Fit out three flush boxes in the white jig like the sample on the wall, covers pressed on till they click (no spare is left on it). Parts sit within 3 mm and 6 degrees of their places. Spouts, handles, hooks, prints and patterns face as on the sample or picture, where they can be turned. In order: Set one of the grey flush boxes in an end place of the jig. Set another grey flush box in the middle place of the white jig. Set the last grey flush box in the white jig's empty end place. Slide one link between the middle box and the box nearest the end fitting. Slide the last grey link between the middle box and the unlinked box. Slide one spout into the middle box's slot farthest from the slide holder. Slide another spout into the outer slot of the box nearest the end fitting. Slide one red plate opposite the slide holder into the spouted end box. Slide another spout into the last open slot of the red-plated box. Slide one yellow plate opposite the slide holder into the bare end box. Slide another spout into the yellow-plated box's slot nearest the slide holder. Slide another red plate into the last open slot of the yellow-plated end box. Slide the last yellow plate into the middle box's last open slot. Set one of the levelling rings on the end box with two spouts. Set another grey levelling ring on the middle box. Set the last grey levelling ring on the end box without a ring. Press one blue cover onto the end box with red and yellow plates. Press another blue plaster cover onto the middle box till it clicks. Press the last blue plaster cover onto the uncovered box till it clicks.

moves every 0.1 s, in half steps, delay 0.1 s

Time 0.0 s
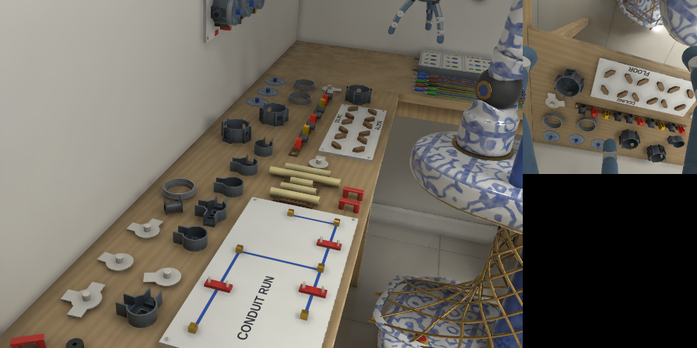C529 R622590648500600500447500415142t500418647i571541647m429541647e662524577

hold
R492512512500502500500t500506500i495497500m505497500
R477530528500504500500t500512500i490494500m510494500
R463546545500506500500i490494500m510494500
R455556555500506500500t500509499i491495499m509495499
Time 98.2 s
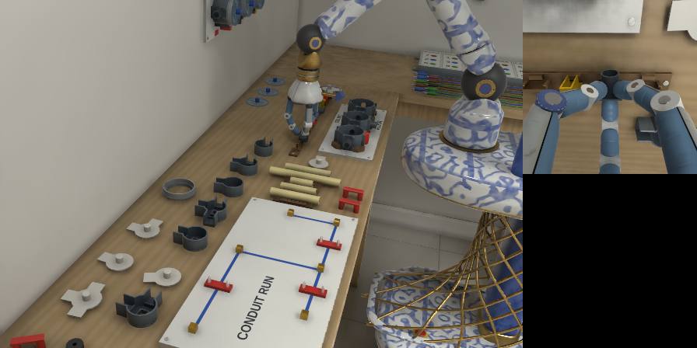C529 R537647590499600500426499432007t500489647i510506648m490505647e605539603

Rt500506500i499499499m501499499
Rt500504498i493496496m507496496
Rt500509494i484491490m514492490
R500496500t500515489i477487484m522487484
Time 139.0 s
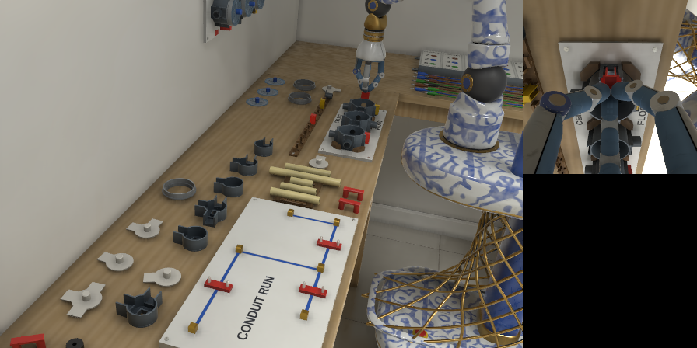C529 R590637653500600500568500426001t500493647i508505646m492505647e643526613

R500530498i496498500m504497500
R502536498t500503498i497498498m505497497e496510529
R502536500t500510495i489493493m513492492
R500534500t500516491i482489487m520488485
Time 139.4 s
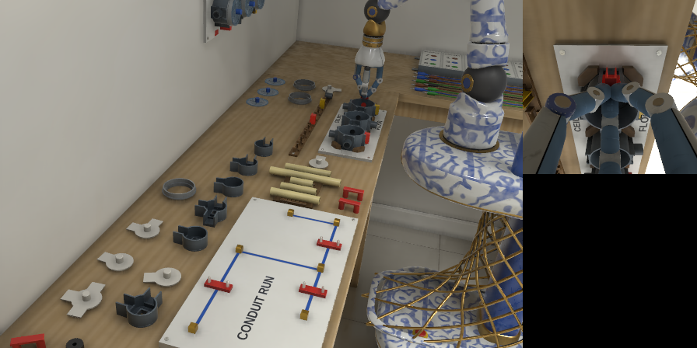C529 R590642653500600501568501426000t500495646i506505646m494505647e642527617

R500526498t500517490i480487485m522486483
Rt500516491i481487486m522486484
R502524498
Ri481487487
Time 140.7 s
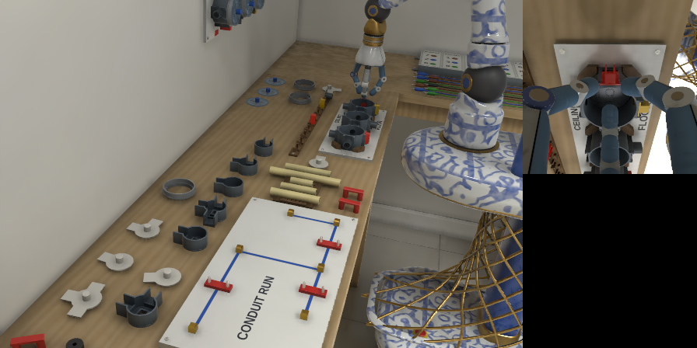C529 R590639652500600500568500426028t500478646i519511646m481511646e643527615

R484484501500520500500t500499500m499501500
R466468503500544500500
R449472503500566500500t500499500
R441486503500580500500t500499500
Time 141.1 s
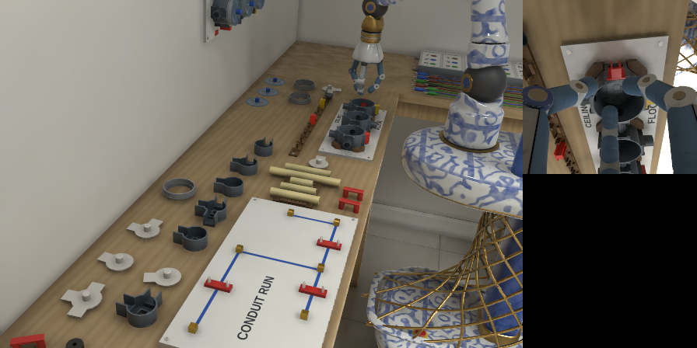C529 R585635653500600500551500414030t500477646i520511646m480512646e641527616

R437498504500588500500
R435500504500590500500
R433500504500594502500
R433502504500592502500
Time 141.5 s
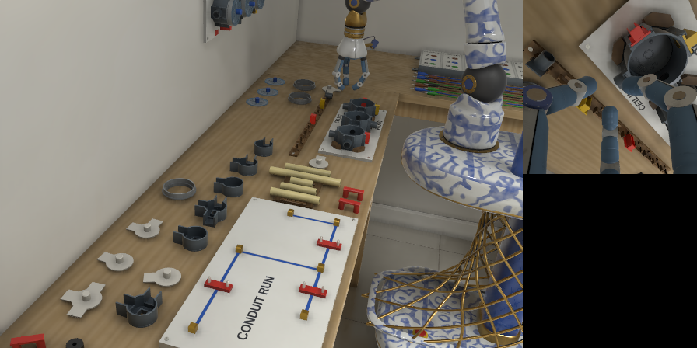C529 R572634653500600500490500401030t500477646i520511646m480512646e633531621

R435508502500590502500
R439516503500584500500
R457528501500560500500
R476536501500536502500
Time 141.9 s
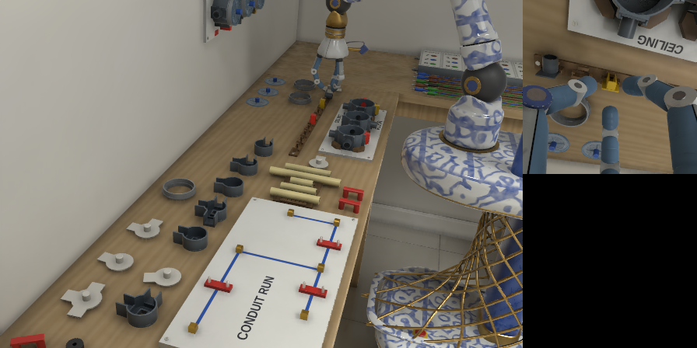C529 R559636653500600499434500425030t500476646i520511646m480512646e623535624

R490526500502516502500
R498510500
hold
hold
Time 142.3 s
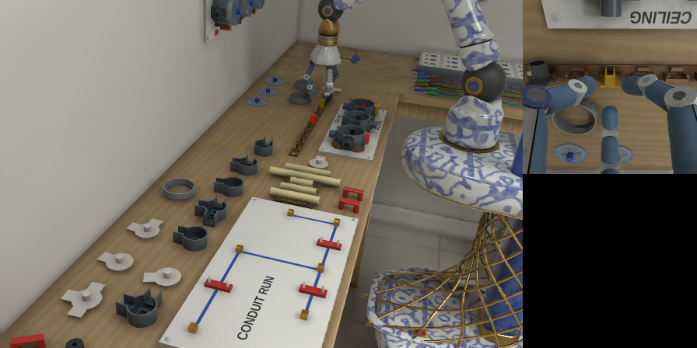C529 R557641654500600500426500432030t500476646i520511646m480512646e621536625

R500526500t500503500i498499500m502499500
R502548502498500500500t500505500i496498500m503498500
R502538502m503498500
Rt500505500i496498500m504498500
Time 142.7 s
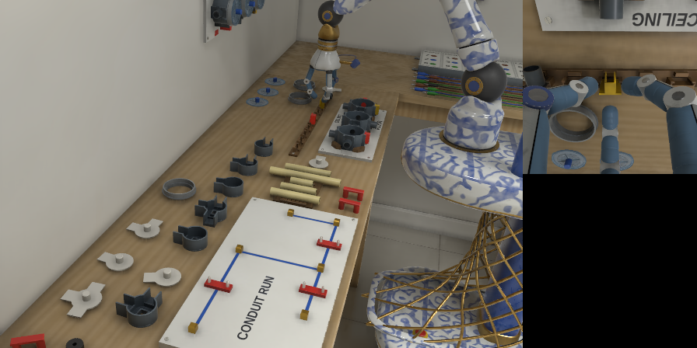C529 R557647654500600499426500432025t500480647i518510646m482511646e619539627

Rt500505500i496498500m504498500
Rt500505500i496498500m504498500
Rt500505500i496498500m504498500
R500500500t500505500i496498500m504498500
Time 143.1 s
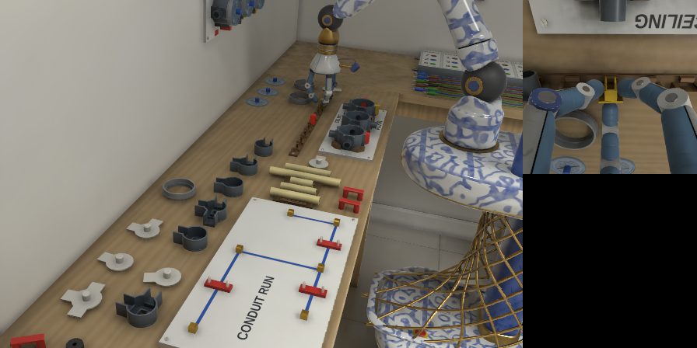C529 R557648654500600499426499432015t500485647i514508647m486508646e619539627

Rt500499500i501500500m504497500
Rt500499499m504497500
Rm504497500
Ri500499500m504498500
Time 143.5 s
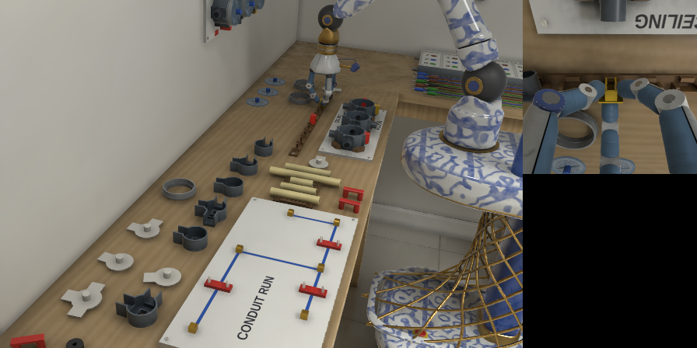C529 R557648654500600499426499432012t500485647i514509647m490506647e619539627

R500494500m505497500
R500468500t500502499i495497498m504498498
R500440500500502500500t500507497i490494495m508495494
R503424493500516500500t500508496i489494494m509495493
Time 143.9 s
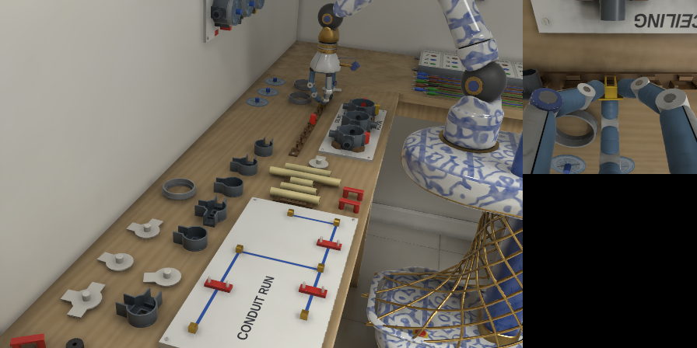C529 R557643654500600500426499432009t500486646i514508647m493504647e621537625

R505426487500534500500t500509496i488494494m510494493
R507450478500560502500t500510495i487493492m512493492
R510474469500584502500t500511494i486491491m514492490
R511492465498594502500t500513494i484490490m516491489
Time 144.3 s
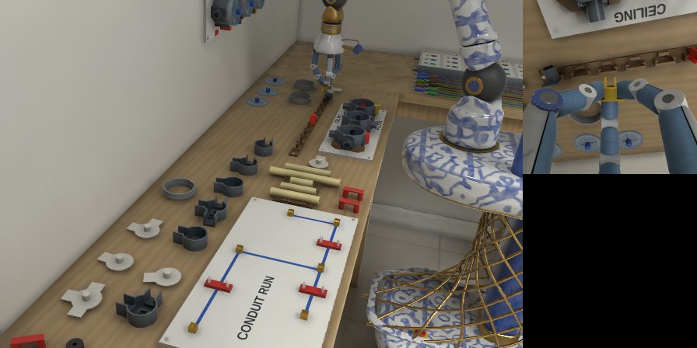C529 R558631650498600500409499459007t500487645i512507646m493503646e625532618

R512498462498598502500t500514493i483489489m517490488
R514500462498600500500
R513500464498598500500
R512500462498600502500
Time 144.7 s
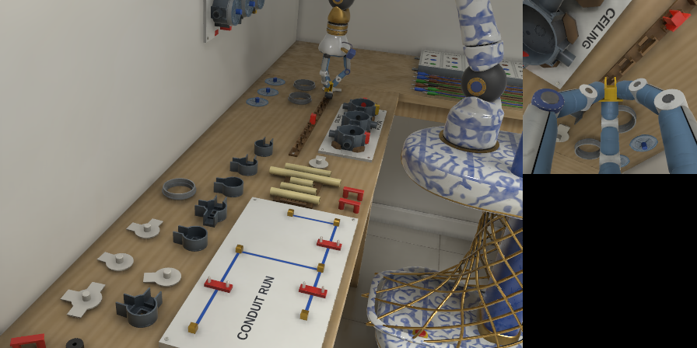C529 R561630642498600501404498529006t500488645i512507646m494503645e628529611

R512500462498598502500
R513500464497598503500
R513500464497600503500
R512500462497598503500
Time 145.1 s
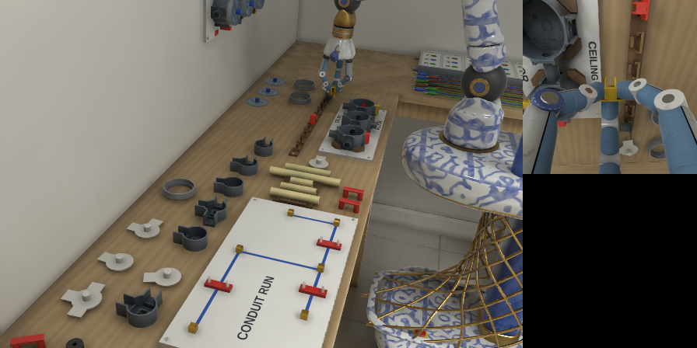C529 R564630635496600501447497585006t500488645i512507646m494503645e631527605

R512500462497598505500
R512500462497600505500
R513500464495600503500
R513502464495598503500
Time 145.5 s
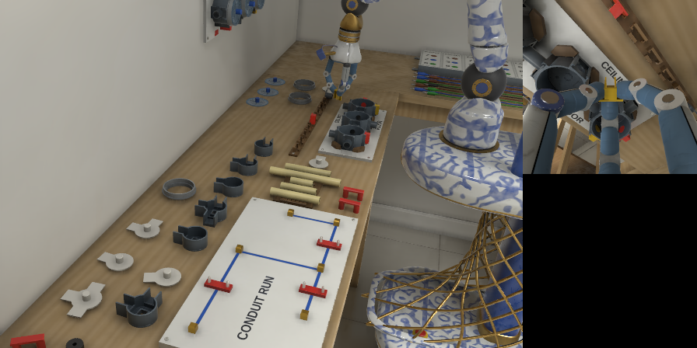C529 R567631626494600502525500597006t500488645i512507646m494503645e635526601

R511508465495594503500
R510522471497578503500
R506532480497556503500
R504524489498530500500
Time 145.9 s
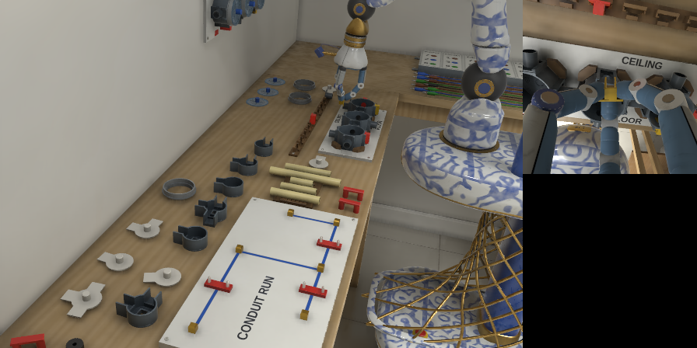C529 R569634621493600502570503572006t500488645i512507646m494503645e637525599

R501508496500510500500
hold
R500500500
R502500502
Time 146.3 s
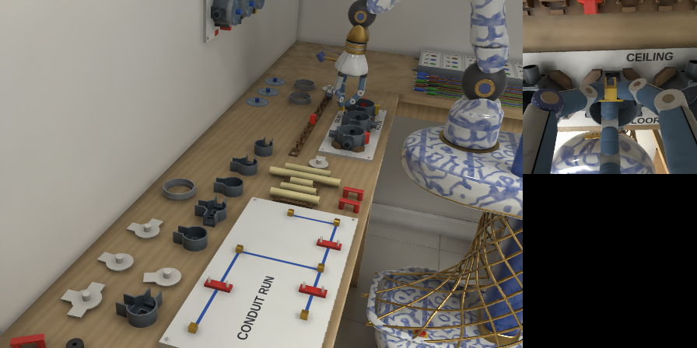C529 R569636620493600502576503565006t500488645i512507646m494503645e636525599

R507504503499500504500
R509506504499500506500t500514492m516490489
R507504505
hold
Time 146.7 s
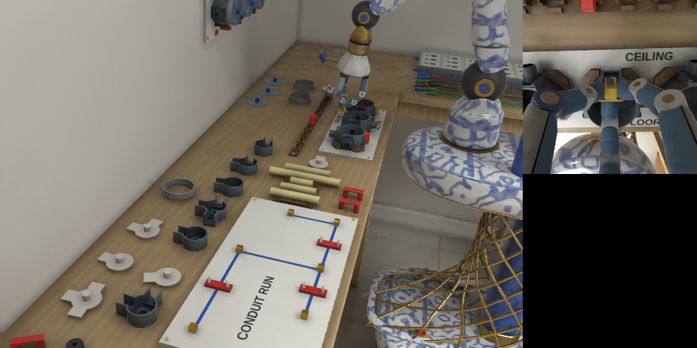C529 R570637620491600502575506565006t500488645i512507646m494503645e638525599

hold
hold
R498502498
R498504498500502498500
R498510498
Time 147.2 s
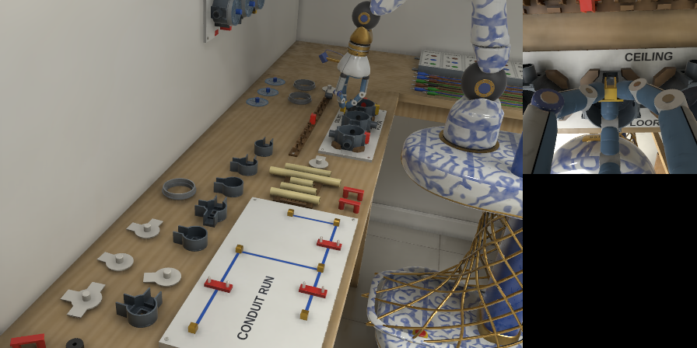C529 R570637620491600502576505565006t500488645i512507646m494503645e637525599

R500514500
R502518500
R500518500
R500514500
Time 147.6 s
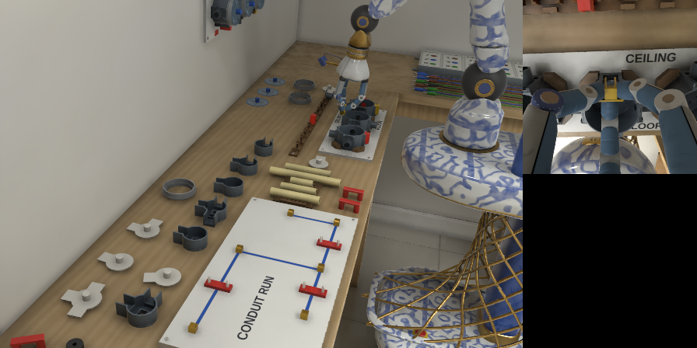C529 R570640620491600502576505565006t500488645i512507646m494503645e635526600

hold
hold
hold
Rt500507496i491494495m508495495
R500506500t500499500i499500500m501500500
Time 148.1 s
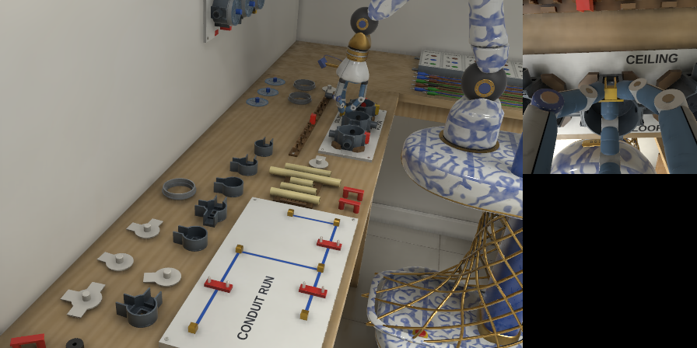C529 R570641620491600502576505565006t500488645i512507646m494504645e635526600

Ri501500500m499500500
Rt500499500i501501500m499501500
Rt500498500i502501500m498501500
R500500500
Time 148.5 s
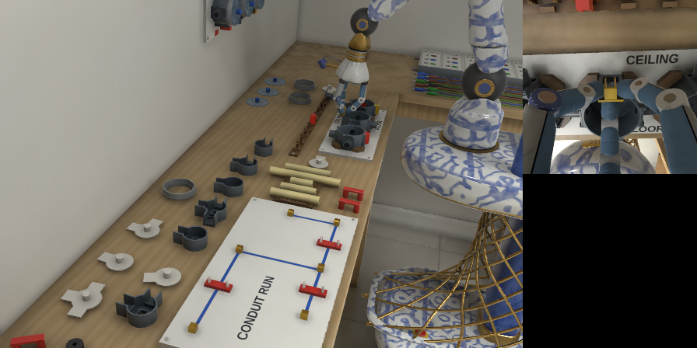C529 R570641620491600502576505565010t500486645i514508646m492504646e634526600

R500490500t500498500i501501500m498501500
R500480500
R500474500m494503500
R500474500t500499501m494503501
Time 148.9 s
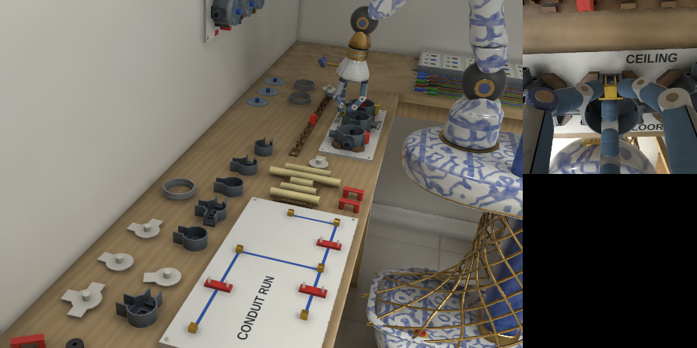C529 R570639620491600502576505565014t500484645i515509646m491505646e636525600

R500484500m495503501
Rt500499501
hold
Rm499501500
Rt500503500i498499500m502499500
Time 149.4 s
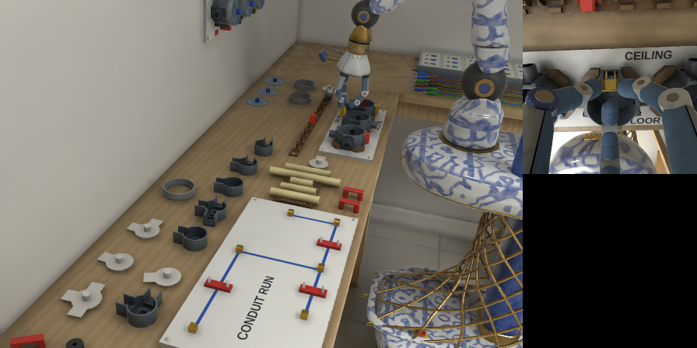C529 R570636620491600502576505565019t500482647i515509646m485509647e638525599

R500500500499498496500t500505500i497498500m504498500
R502500500498496492500i497498500
R502498500497494488500t500505500i496498500m504497500
R502498500497496488500t500505500i496498500m504497500
Rt500505500i496498500m504497500
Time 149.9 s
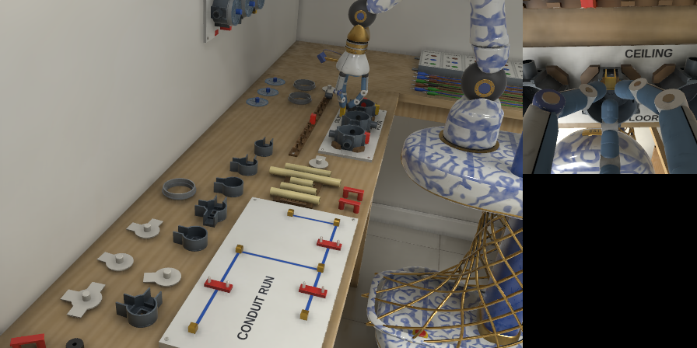C529 R571636620498600501574501567009t500488647i512507646m489506647e635526600

Rt500505500i496498500m505498500
Rt500505500i496498500m505498500
R500502500i496498500m505498500
R500514500500498500500i496497500
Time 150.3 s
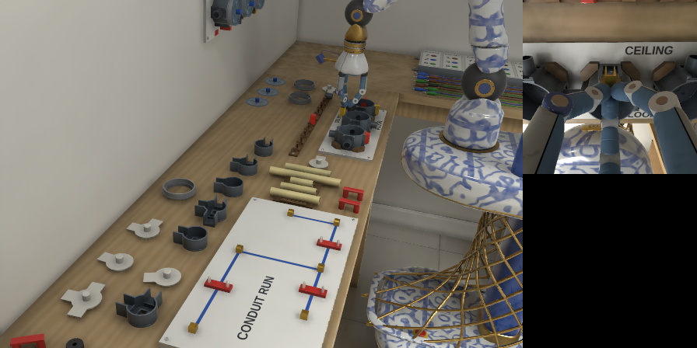C529 R571636620499600500574500567001t500493647i508505647m493505648e634526600

R500524500t500504498i497498498m505497497
R500530500t500508496i492495495m510493494
R500534500t500514492i484490489m518489487
R502534500t500518489i479487485m523486483
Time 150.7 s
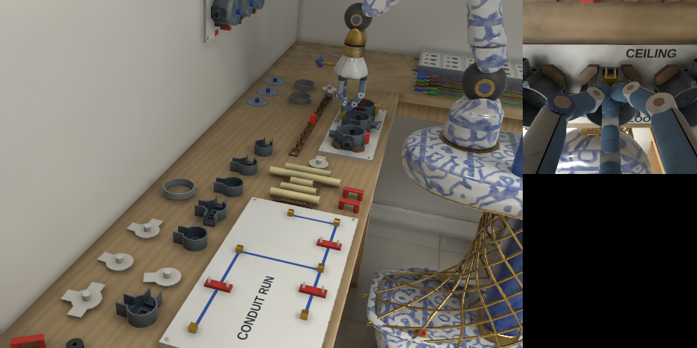C529 R570640620499600500574500568000t500494647i507504647m494504648e631527601

R502532500
R502526500
hold
R502524500t500516491
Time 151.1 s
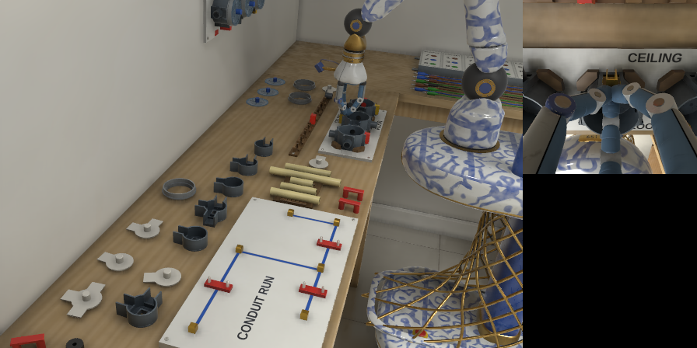C529 R570642620498600500574501568000t500496645i505505646m495505647e630527601

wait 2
R502510500i482487487m522486484
R502498500t500508495i489492492m514490489
R502488500t500493499i503500498m498499496
R502480500t500483500i513506500m487506499
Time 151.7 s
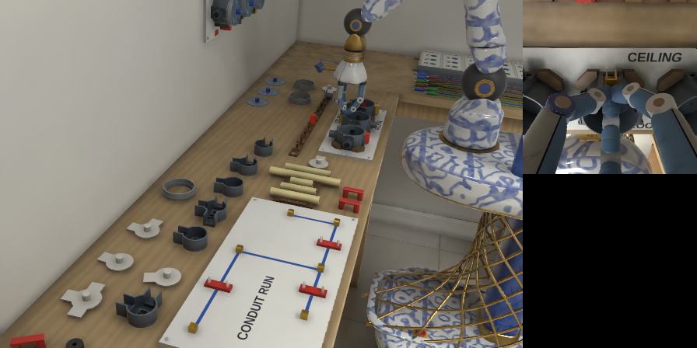C529 R571641620499600500574500568000t500494646i506504646m494504647e631527601

R500482500t500484501i513507501m487507500
hold
hold
hold
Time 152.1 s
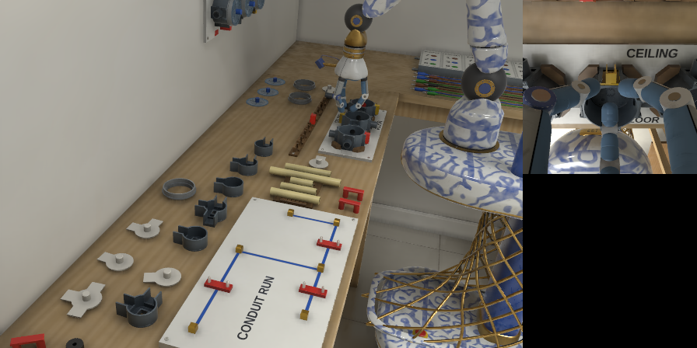C529 R571639620499600500574500568027t500478647i519511646m482510647e632526601

R500478500m499501500
R500456500
R500450500
R500458500
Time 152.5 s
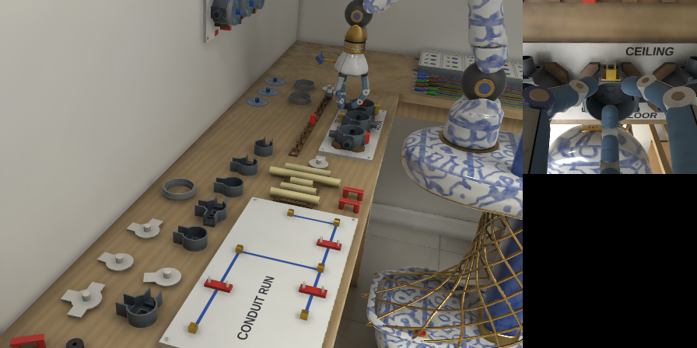C529 R571633620499600500574500568028t500478647i519511647m481511647e636525599

R500476500
hold
hold
hold
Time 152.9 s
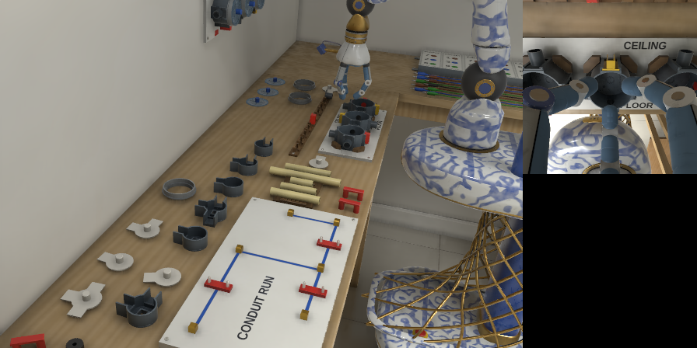C529 R571629620499600500574500568028t500478647i519511647m481511647e638525599

B500501500
B500505500
B500512500
B500519500
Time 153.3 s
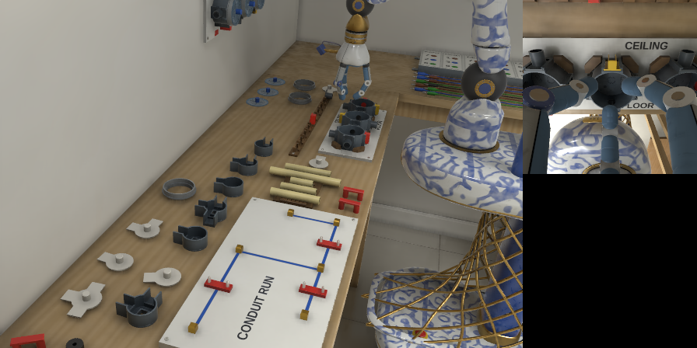C529 R570629618499600500574501568028t500478647i519511647m481511647e637525597

B501524500
B501530500
B501535499
R500498498 B500540499
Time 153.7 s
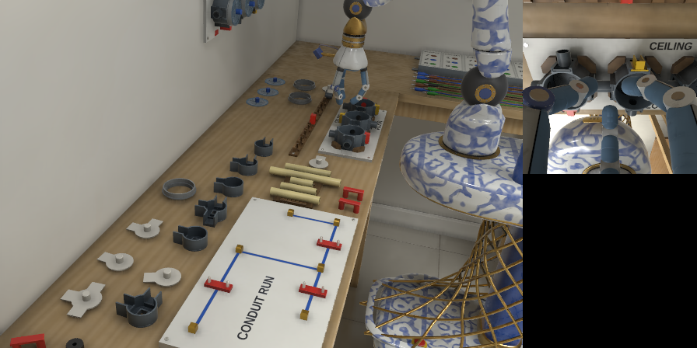C529 R566629604499600500574500568028t500478647i519511647m481511647e634525585

B500544500
B501548500
B501550499
B501554499
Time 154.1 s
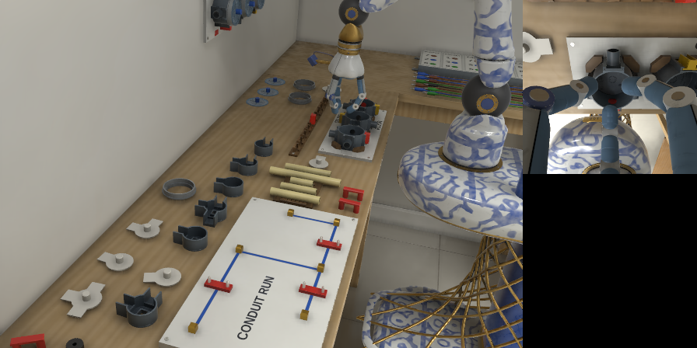C529 R560629585499600500574500567028t500478647i519511647m481511647e628525567

B501555500
B501556500
B501556499
B501555499
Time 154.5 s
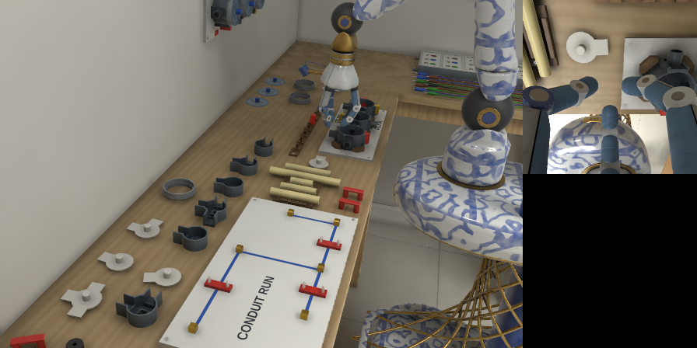C529 R553629566499600500574500567028t500478647i519511647m481511647e621525544

B501555499
B500552500
R500500502 B500550500
B501547500
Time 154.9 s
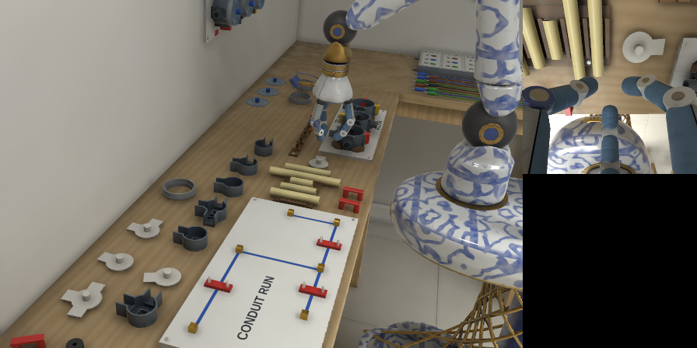C529 R547629544499600500574500567028t500478647i519511647m481511647e614525523

B501543499
B501538499
B500533500
B500528500
